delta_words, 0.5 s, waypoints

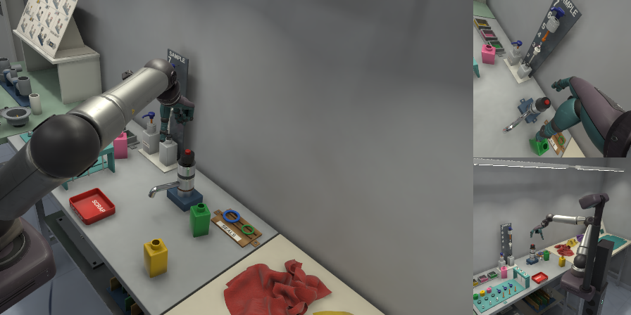R -114 556 947, 0 100 0, 32 0 95, 96, tips 15 -12 123, 24 105 124, 6 106 125, -10 40 66, -21 39 60. Base. Camera 857, 7 55 83, 99 -13 0

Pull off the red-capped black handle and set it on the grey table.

R down 75t500500500i500500500m499500500r500500500l500500500
